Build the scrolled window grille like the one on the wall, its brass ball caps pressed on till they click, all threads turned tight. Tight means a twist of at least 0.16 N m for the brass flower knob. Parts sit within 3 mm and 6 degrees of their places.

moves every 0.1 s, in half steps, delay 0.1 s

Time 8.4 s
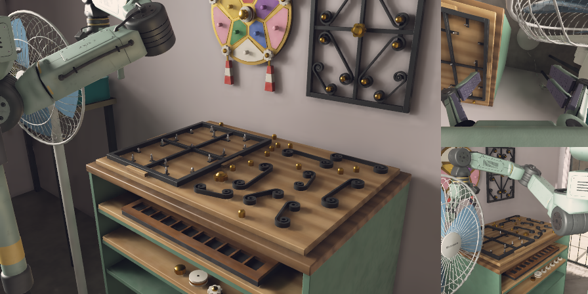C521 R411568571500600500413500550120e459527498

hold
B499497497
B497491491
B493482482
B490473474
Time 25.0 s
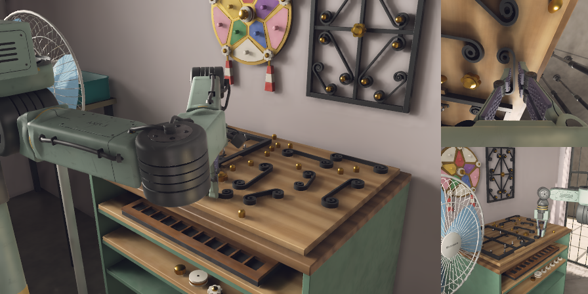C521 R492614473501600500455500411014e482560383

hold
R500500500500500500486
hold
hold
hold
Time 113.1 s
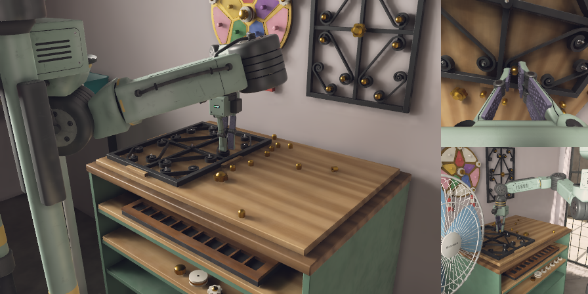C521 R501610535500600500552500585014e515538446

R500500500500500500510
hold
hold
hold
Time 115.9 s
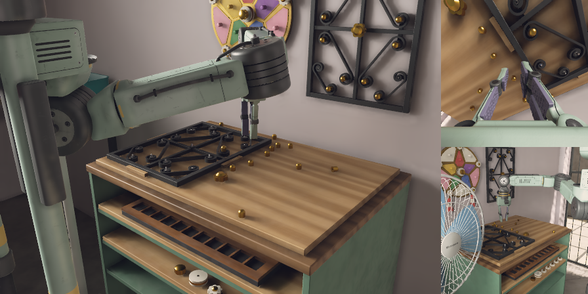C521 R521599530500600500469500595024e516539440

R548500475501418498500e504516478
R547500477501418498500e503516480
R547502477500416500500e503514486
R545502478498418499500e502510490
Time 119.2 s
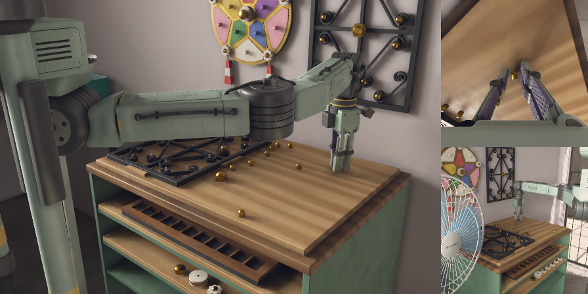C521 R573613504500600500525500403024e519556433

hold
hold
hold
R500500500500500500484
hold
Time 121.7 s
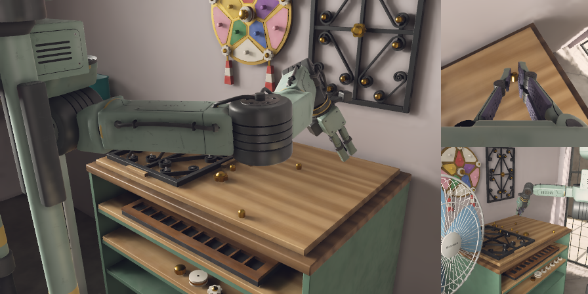C521 R577604503556579525536504407013e513556404

R508498496514494458500
R506500496512496464500
R505500498509498471500
R504498500505498481500
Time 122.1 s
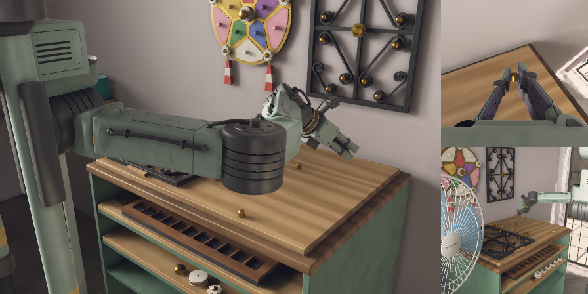C521 R578604503574558533540501408013e509563395

R503500499503498486500
R501500498
R501500498501500496500
hold
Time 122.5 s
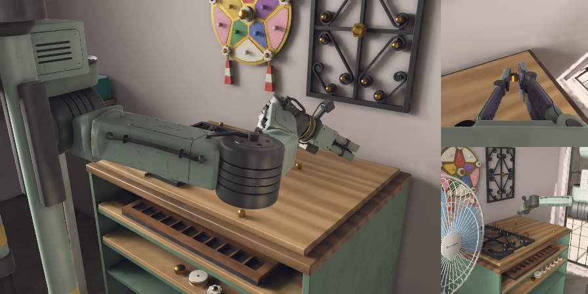C521 R578604502578551535541500409013e508567393

R500502500501500498500
hold
R500500500
hold
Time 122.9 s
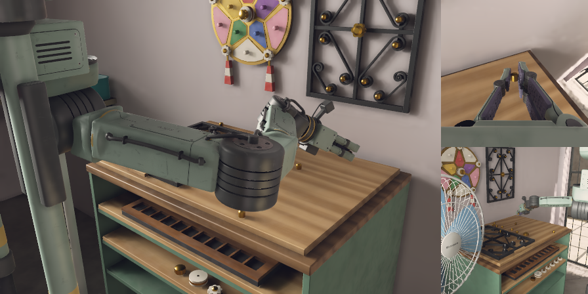C521 R578604502579550536541500409013e508568393

R500504500
R500510500
R500512500
R500512500
R500512500
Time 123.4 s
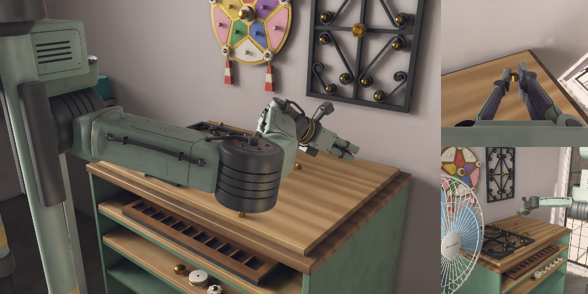C521 R578605502579550536541500409013e508569393

R500512500
R500512500
R500512500
R500512500
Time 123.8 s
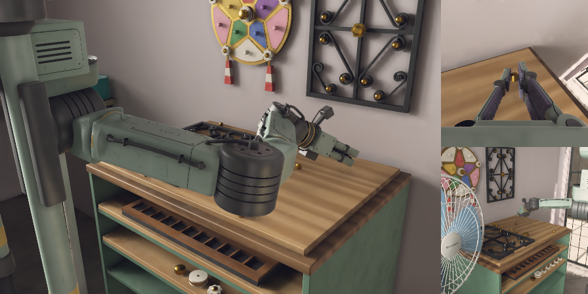C521 R578608502579550536541500409013e508571393

R500512500
R500512500
R500512500
R500512500
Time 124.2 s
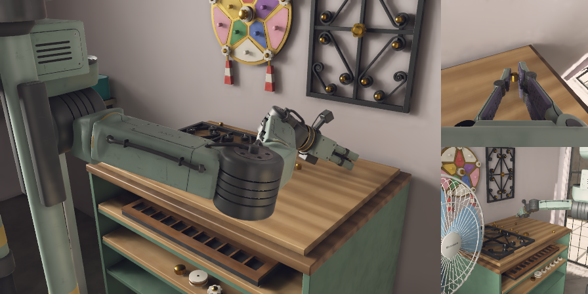C521 R578610502579550536541500409013e507572393

R500510500
R500506500
hold
hold
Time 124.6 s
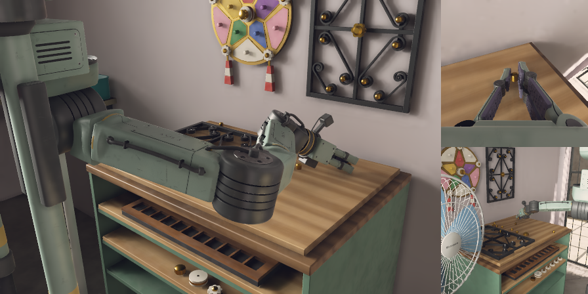C521 R578613502579550536541500409013e507574393

R500500500500500500518
hold
hold
hold
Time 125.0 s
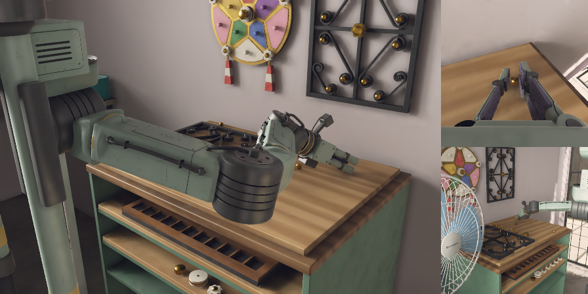C521 R578613502579550536541500409022e507574393

hold
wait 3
R498500499
R489494496
R478486490
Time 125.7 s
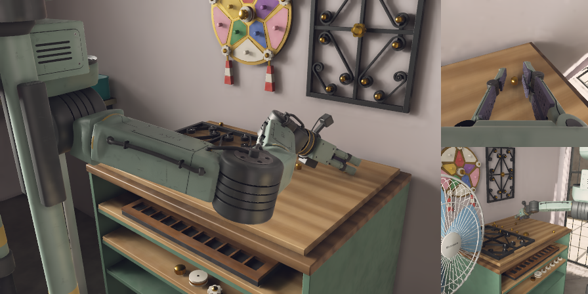C521 R578613502579550536541500409032e507574393

R467476485499502504500
R466470483498502510500
R482474491496506526500
R503480499495510541500
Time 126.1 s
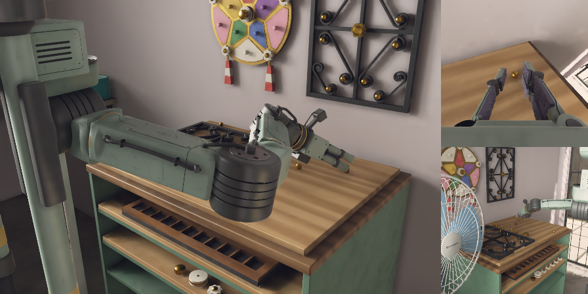C521 R572608500578552535541501409032e506570390

R512486507494512549500
R514492508492514550500
R514496508491516552500
R512500507489516551500
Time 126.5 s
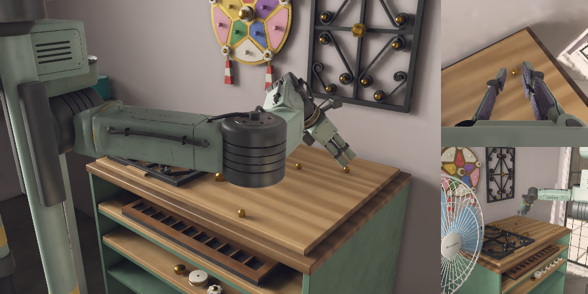C521 R574605500560576526531508405032e511559397

R512502507488516549500
R514500508488518549500
R514502508487518546500
R512502507487516540500
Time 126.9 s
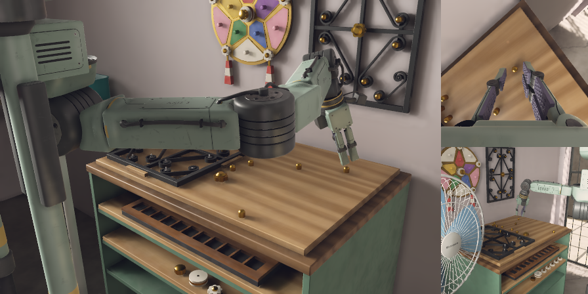C521 R577605501531594514516509402032e516555413

R512504507487514534500e511486585
R513504505488512525500
R509504504491510518500
R506506500493506512500
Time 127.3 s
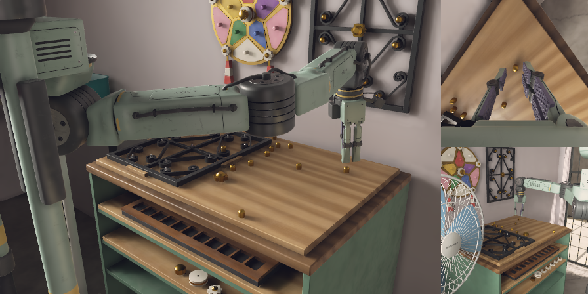C521 R579606503506600503504503400032e518553431

R504504500497504507500
hold
hold
R500500500498500499500
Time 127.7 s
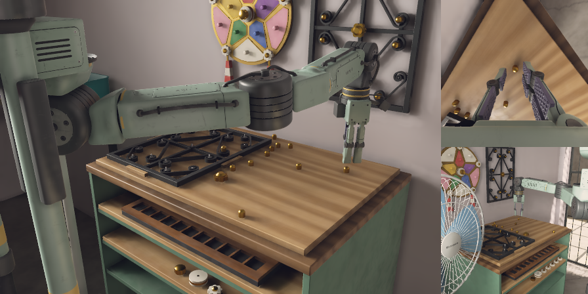C521 R580606503500600500501500400032e518553437

hold
hold
R494510498500500500492
R491520496
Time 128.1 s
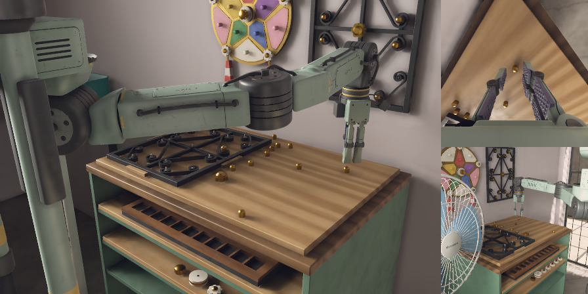C521 R580606503500600500501500400032e518553438

R493530497
R496532499
R498530499
R501520498
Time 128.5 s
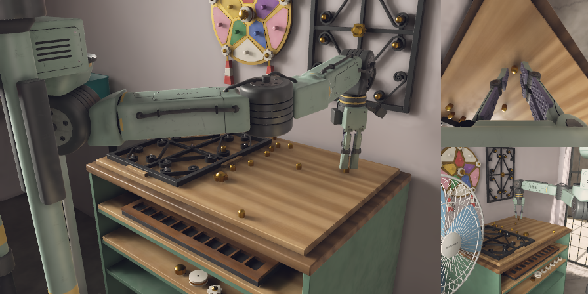C521 R579612503500600500501500400024e519556436

R500510500
hold
R500500500
hold
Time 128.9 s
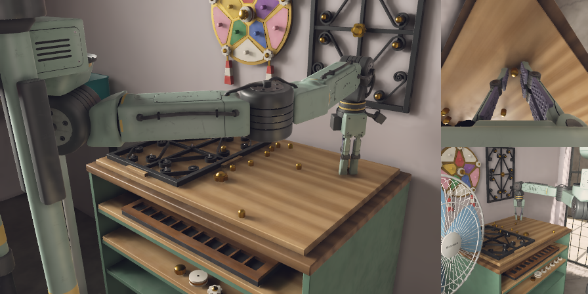C521 R579615503500600500501500400024e519558435

R500500500500500500484
R500500500
hold
hold
hold
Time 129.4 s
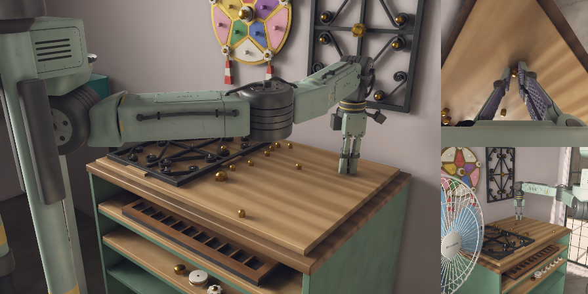C521 R579615503500600500501500400013e519558435

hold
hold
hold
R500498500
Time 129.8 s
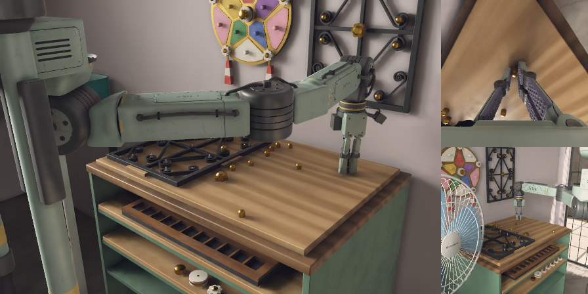C521 R579615503500600500501500400012e519558435

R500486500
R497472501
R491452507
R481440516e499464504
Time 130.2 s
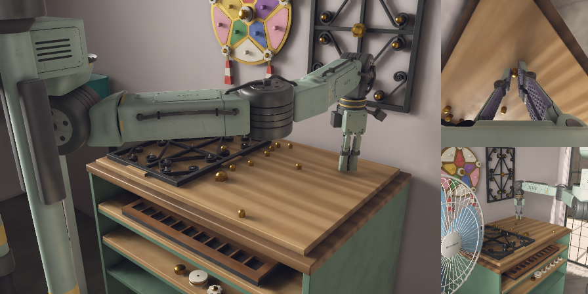C521 R578612503500600500501500400013e519556435

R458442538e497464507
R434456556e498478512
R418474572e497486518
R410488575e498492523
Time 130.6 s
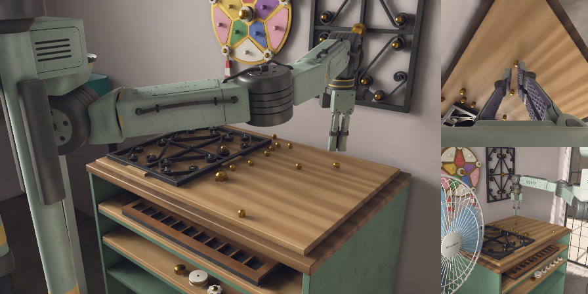C521 R570601510501600500501500400008e518550437

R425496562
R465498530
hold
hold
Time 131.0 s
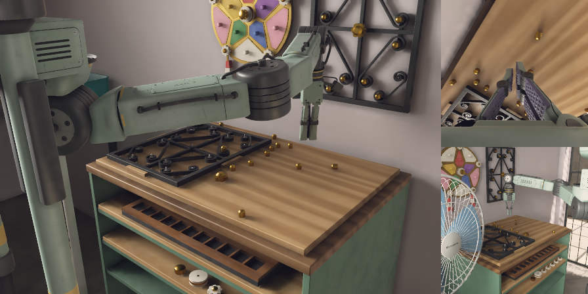C521 R556599522501600499501499400005e518549441

R500500500500500500500
R500498500500504500519
R503498497500510500500
R507498494500520500500
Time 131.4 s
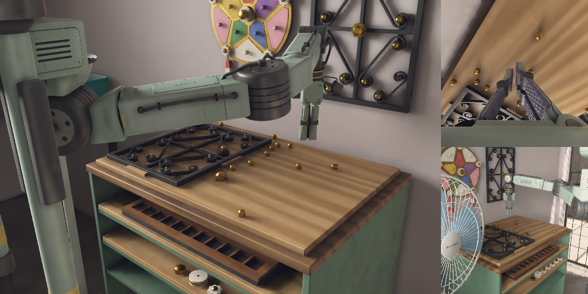C521 R556599522500600499501499400006e518549441

R510500491500534500500
R511502489500546500500
R512502490500560500500e500496494
R512502490501568498500e500494494
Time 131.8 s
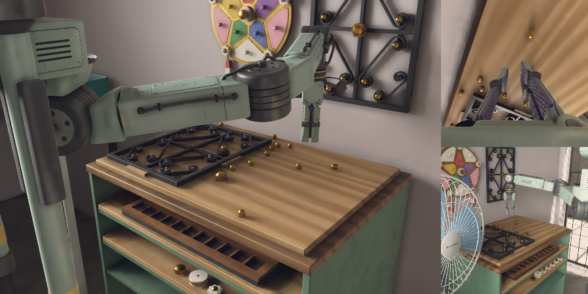C521 R558599520500600499477499403024e518550440

R513502488501572498500e502496494
R511502487500574500500e500500494
R511502487500576500500e500498494
R511502489500576500500e500498496
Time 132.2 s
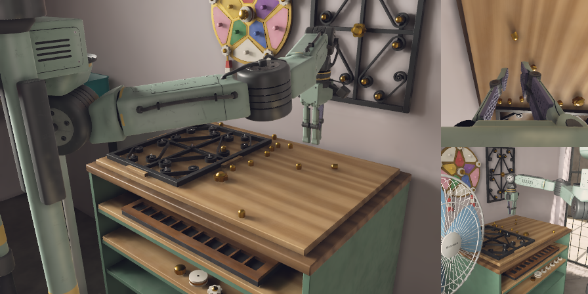C521 R560599518501600500437500422024e518549439

R510502491500576500500e500498496
R510502491500576500500e500500496
R512500492500574500500e500498496
R512502492500576500500e500498496
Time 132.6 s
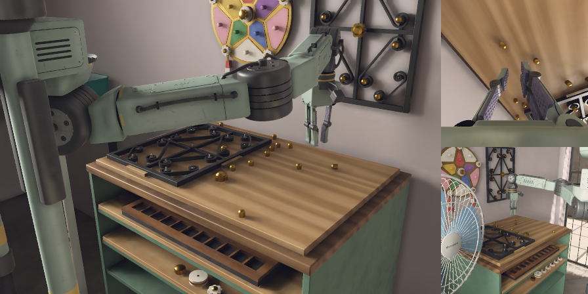C521 R563599515500600500404500473024e518549438

R510500491500576500500e500498496
R510502491500576500500e500500496
R510502491500574500500e500500496
R510504491500576500500e500500496
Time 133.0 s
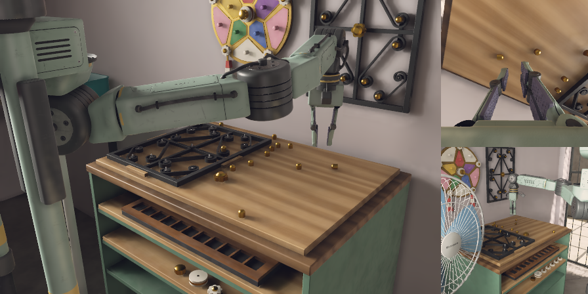C521 R565600513500600500404500528024e518548437

R510504491500578500500e500498496
R510504491500576500500
R511504489500576500500
R511506489500576500500
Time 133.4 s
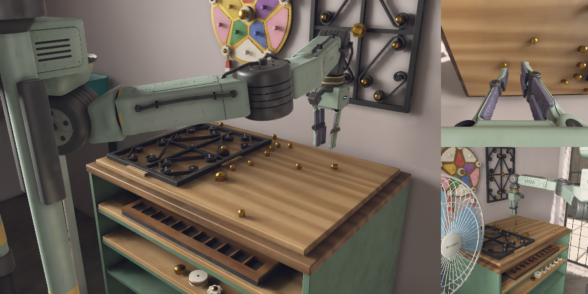C521 R567600512500600500433500574024e518548436

R510508491500576500500e500498496
R510510491500574500500
R510512491500570500500
R509514493500564500500
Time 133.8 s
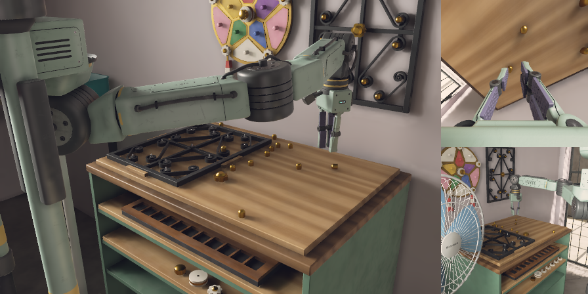C521 R569602510500600500474500597024e518549436

R506514496500552500500
R503514499500538500500e500500496
R500516500500522500500
R500516500
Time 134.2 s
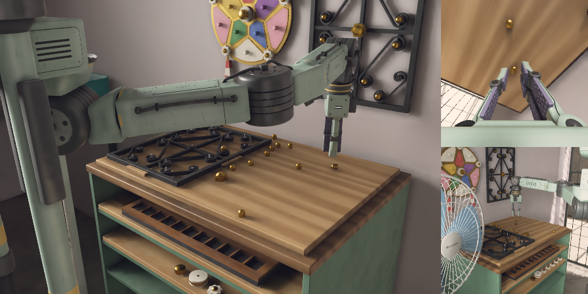C521 R570605508499600500519500598024e518550435

R500514500500502500500
R500508500
hold
hold
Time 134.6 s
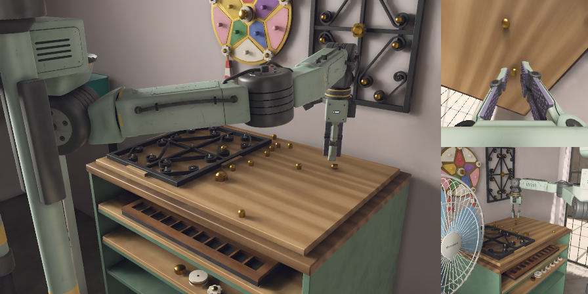C521 R570608508500600500523500597024e518551435

R503508499500496500500
R503518497500494500500
R503526497
R503528499500498500500
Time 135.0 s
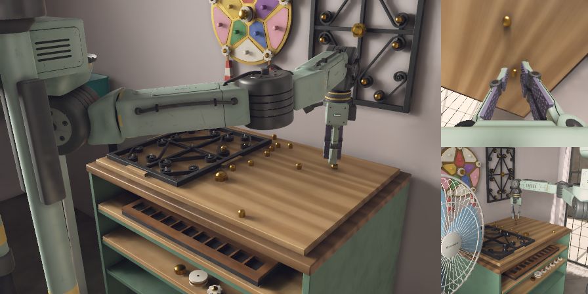C521 R571610508500600500521500598024e518552435

R500524500
R500518500
R500508500
hold
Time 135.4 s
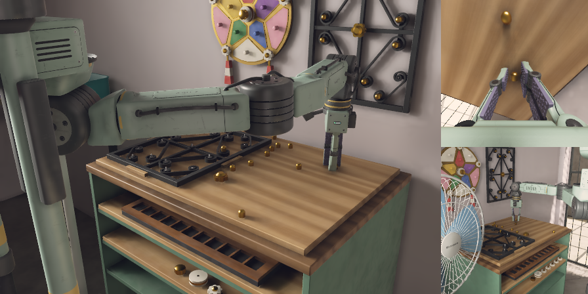C521 R571615508500600500520500598024e519555435

R500500500
hold
hold
hold
R500500500500500500484
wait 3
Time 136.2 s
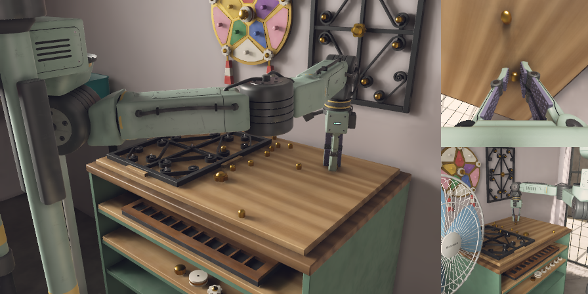C521 R571615508500600500520500598019e519555435

hold
hold
hold
hold
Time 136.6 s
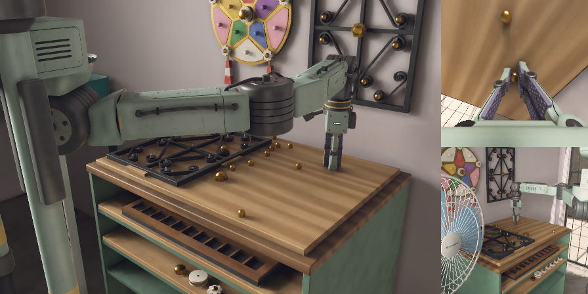C521 R571615508500600500520500598014e519555435

R500492500
R500478500
R500464500501496498500
R500456500501488496500
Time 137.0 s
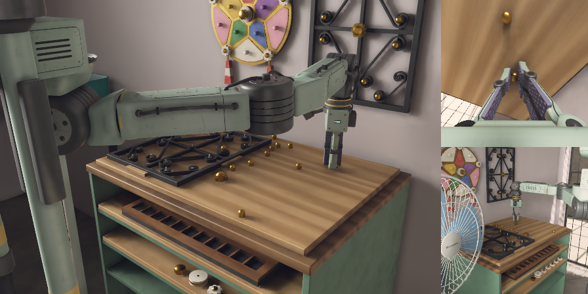C521 R571613508500600500520500598014e519554435

R500460500503472493500e499476487
R503478499502452488500e497482473
R503490497503436482500e497490463
R503498497501428479500e497498458
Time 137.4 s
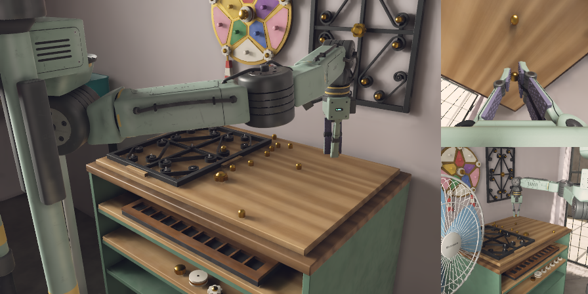C521 R571605508505600502500498600014e518550432

R503498497500426478500
R503498497498428478500
R503498497495426474500e494496459
R504498495493426474500
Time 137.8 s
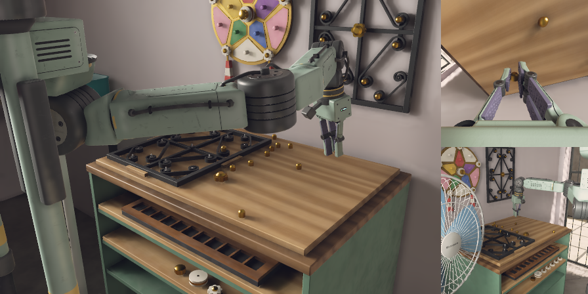C521 R572605507518598508450502586014e517550423

R504498495489428472500
R503498497487428472500e492494465
R503500499485430471500
R503498497482432470500
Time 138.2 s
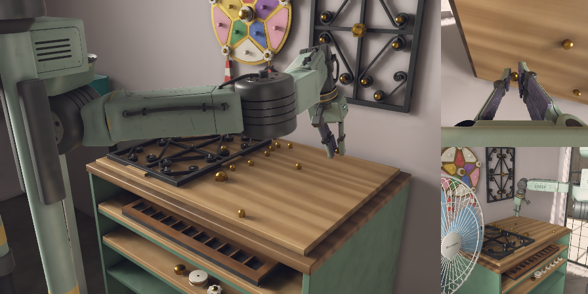C521 R573605507532594514415521549014e516549415

R503498497480432469500e492488471
R503498497479432466500
R503498497477434466500
R503500497473436464500e489480477
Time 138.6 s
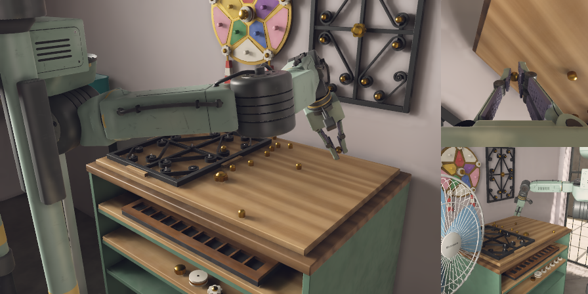C521 R573604506544587520411545500014e514547409

R504500495470440465500
R501498496468440465500
R501498496467442462500
R503500497465442461500e490470488
